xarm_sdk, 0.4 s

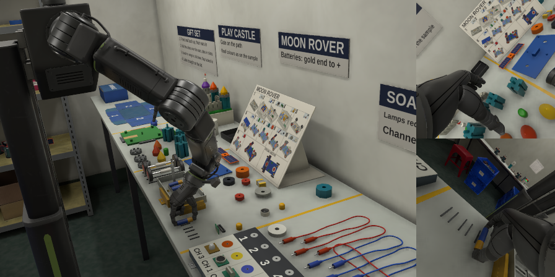R 279 -219 813, 0 0 -100, -100 1 0, 31, tips 12 8 105, 13 68 106, 5 36 62, -8 33 56, -18 33 50. L 410 357 962, 0 0 -100, -98 18 0, 81, tips 13 10 103, 18 -89 104, 3 -90 105, -11 -90 102, -24 -88 86. Base. Camera 10 -1221 1451, 33 88 -35, 92 -38 -9
right.set_servo_cartesian([278.8, -218.6, 812.7, -179.7, -0.1, -90.6])
right.set_gripper_position(331)
right.move_thumb(12.4, 8.3, 104.7)
right.move_index(12.7, 68.2, 105.6)
right.move_middle(4.9, 36.4, 62.5)
right.move_ring(-8.3, 33.5, 55.7)
right.move_little(-18.0, 32.9, 50.3)
left.set_servo_cartesian([410.2, 357.3, 962.0, 179.8, -0.2, -100.3])
left.set_gripper_position(850)
left.move_thumb(12.6, 10.3, 103.3)
left.move_index(17.7, -89.1, 104.2)
left.move_middle(3.4, -89.6, 105.2)
left.move_ring(-10.5, -90.1, 102.1)
left.move_little(-23.7, -87.9, 85.7)
base.move(0.0, 0.0, 0.0)

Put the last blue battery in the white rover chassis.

right.set_servo_cartesian([278.4, -218.4, 818.3, -179.7, -0.1, -90.6])
right.set_gripper_position(155)
right.move_thumb(13.4, 24.0, 102.7)
right.move_index(13.7, 53.5, 103.7)
right.move_middle(5.0, 36.4, 58.2)
right.move_ring(-8.3, 33.5, 51.8)
right.move_little(-16.6, 32.8, 47.5)
left.set_servo_cartesian([410.2, 357.1, 962.0, 179.8, -0.2, -100.3])
base.move(-0.2, 0.1, 0.0)
